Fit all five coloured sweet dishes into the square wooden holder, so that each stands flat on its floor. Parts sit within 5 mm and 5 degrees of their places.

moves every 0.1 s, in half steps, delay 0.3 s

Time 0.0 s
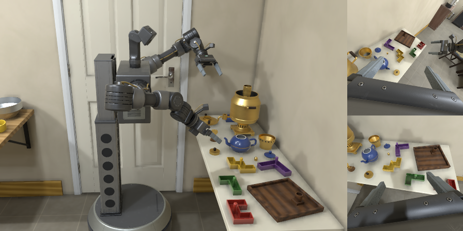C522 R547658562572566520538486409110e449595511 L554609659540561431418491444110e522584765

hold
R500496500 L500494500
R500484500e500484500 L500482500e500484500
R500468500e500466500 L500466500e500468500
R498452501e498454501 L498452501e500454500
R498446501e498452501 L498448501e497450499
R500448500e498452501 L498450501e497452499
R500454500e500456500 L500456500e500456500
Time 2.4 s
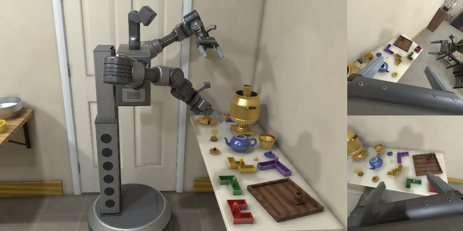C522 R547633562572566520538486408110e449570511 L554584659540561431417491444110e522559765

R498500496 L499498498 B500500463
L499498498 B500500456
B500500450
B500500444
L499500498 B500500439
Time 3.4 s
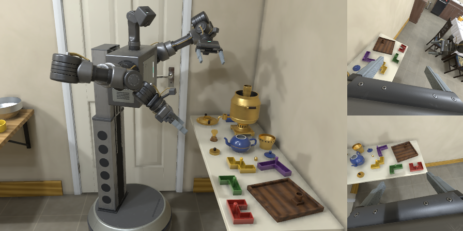C522 R507633530575567496507486401110e402570514 L546584620515561422404491474110e548559734

B500500416
B500500416
B500500415
L498498501 B500500416
B500500417
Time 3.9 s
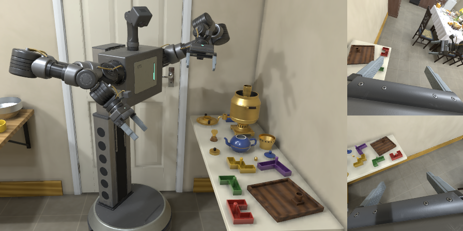C522 R464633514570566474477487404110e359570529 L527584588492561421401491503110e563559697

B500500418
B500500419
B500500423
B500500427
L501500502 B500500432
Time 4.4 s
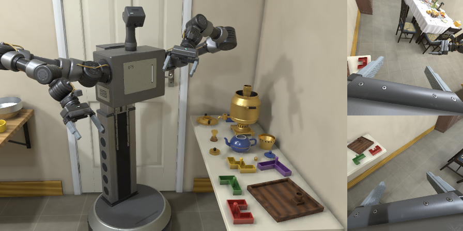C522 R417633511559566454449487415110e321570558 L499584563468561427406491534110e567559655

B500500437
B500500443
L503500501 B500500449
R503500501 B500500455
B500500462
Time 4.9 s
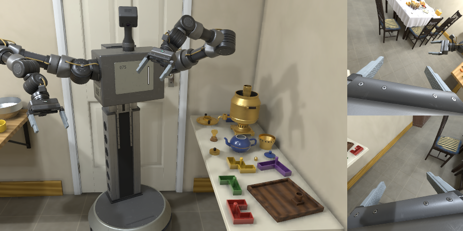C522 R378633521545566440429487431110e297570591 L471584549450561438418491556110e560559620

B500500470
R502500499 B500500478
L503500501 B500500485
R504498498 L505500502 B500500493
B503500498
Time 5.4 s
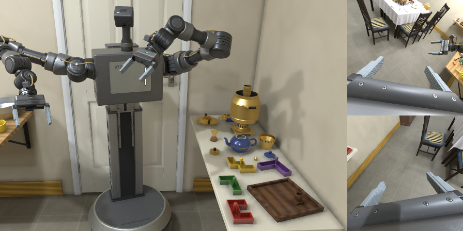C522 R359633529536566435420487442110e288570613 L455584545442561445426491567110e551559601

B511500500
L501500497 B522500501
R502504495 B533500501
B542500501
B550500501
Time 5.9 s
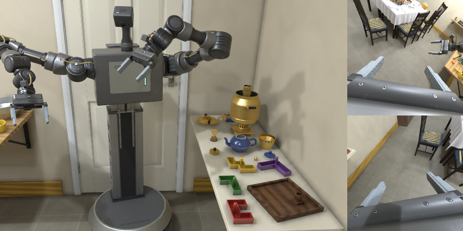C522 R356633530535566433418486444110e287570615 L453583543441561447428491569110e550559596

B556500501
B562500501
B566500501
B569500501
B569500501
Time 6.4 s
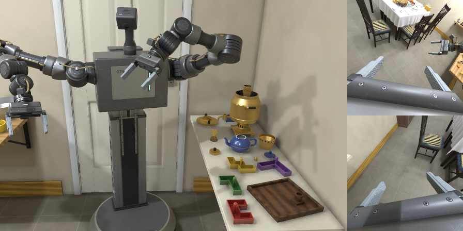C522 R365633504535566434418486444110e294570593 L461584518441561447428491569110e558559574

B567500501
B564500501
B560500500
B554500500
B547500500
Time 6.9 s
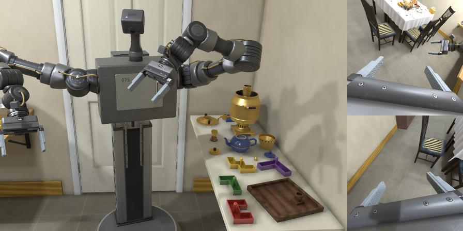C522 R376634469535567434419487443110e305570558 L473584483441561447428490569110e569559540

B538500501
B529500501
B519500500
B509500500
B501500504
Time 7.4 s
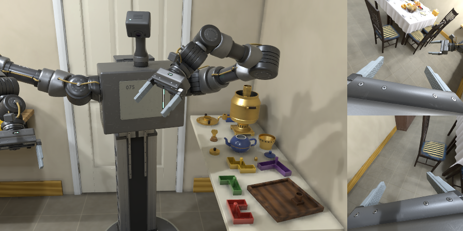C522 R384634446535567434419487443110e314570532 L480584460441561447428490569110e577559514

B499500512
B499500522
R504500498 B500500531
L507502496 B500500540
R504500498 B500500548
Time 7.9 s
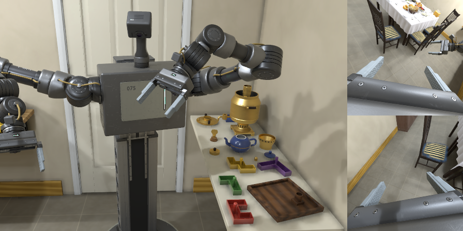C522 R388633441537566435420487442110e316570525 L484584457443561445426491567110e580559511

R503498501 B500500556
B500500563
B500500569
L503500501 B500500574
B500500577
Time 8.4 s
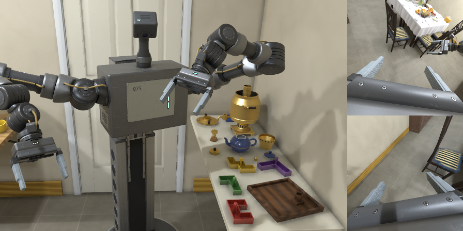C522 R413633430547566442431487429110e326570502 L505584462453561436416491553110e589559530

R503498501 B500500580
B500500582
B500500583
R500500500 B500500582
B500500581
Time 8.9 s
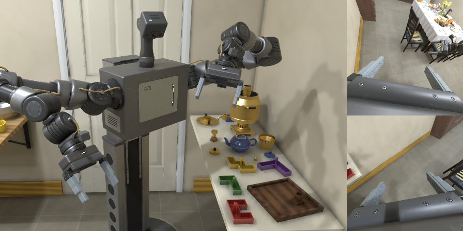C522 R456633422562567458454487412110e351570468 L535584479473561425404491528110e596559567

B500500579
B500500575
B500500570
B500500564
B500500558
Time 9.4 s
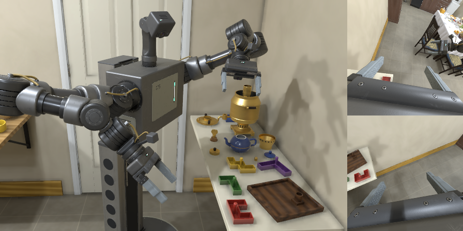C522 R502633427571567478482487402110e389570439 L560584506496561421400491498110e592559608

R497500499 B500500551
B500500543
L499500498 B500500534
B500500524
R497500499 B500500515
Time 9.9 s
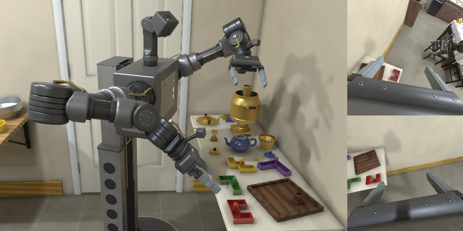C522 R531633439574567493502486401110e422570426 L572584527512561421403491478110e581559638

R496500497 L498500496 B500500506
hold
hold
hold
hold
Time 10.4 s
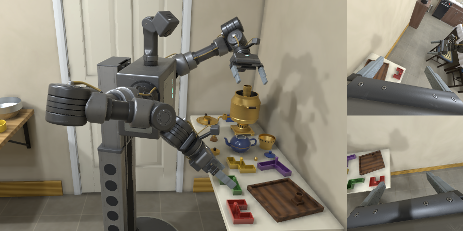C522 R542633445575566499511486401110e434570424 L576584536519561423405491470110e576559647

L504526516503506501460
L507554532504512500460
L513580547509516500460
L515594555509520500460
L514600558512522501465
L513598556511522499500
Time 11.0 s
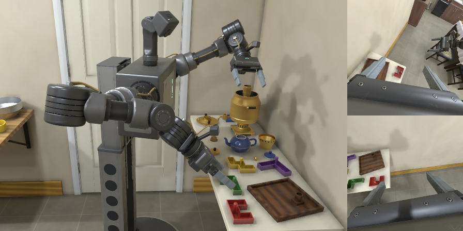C522 R541633444575566499510487401110e433570424 L576587538516562423404491472100e577563650

L511598557511522499500
L511600557511520499500
L513600556511520499500
L514602558511522499500e490546539
L514600558511522499500e490542537
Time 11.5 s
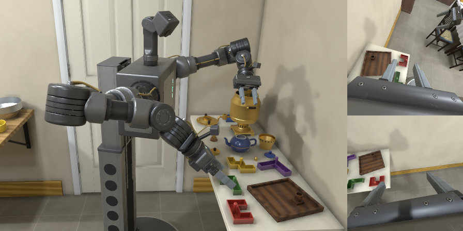C522 R542633445575566499510486401110e433570424 L580614553502569428401494491044e580581663

L514598558512520496500
L514598558511520495500
L513598556509522495500
L516598557510522497500
L516600557512522496500
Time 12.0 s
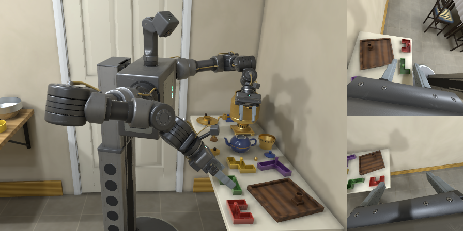C522 R542633445575566499510486401110e433570424 L584638566491575434400495508044e578594673

L514600558511520495500
L514600558510520493500
L514600558510520493500
L514600558510522493500
L516596557508522494500
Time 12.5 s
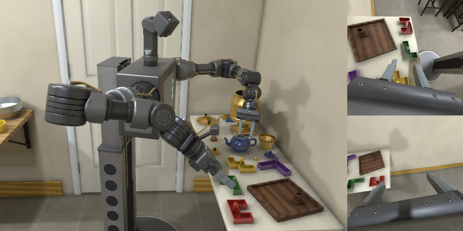C522 R542633445575566499510486401110e433570424 L588664581482581444404497527044e576604678

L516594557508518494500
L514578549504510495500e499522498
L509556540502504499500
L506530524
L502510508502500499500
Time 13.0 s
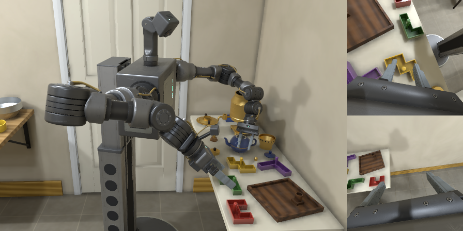C522 R542633445575566499510486401110e433570424 L592692598477586455411500546044e575613678

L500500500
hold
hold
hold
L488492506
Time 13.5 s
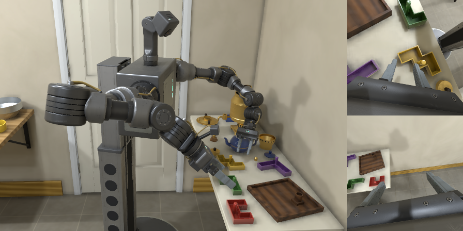C522 R542633445575566499510486401110e433570424 L594700603476587456412500547044e574615678

L475488513
L456494520500498500500
L446504525
L449508524
L463508519
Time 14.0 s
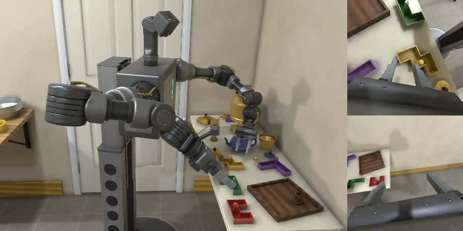C522 R542633445575567499510486401110e433570424 L592699604476587457412500547044e573614681

L479504508498500501500
L493502504
hold
L500500500
hold
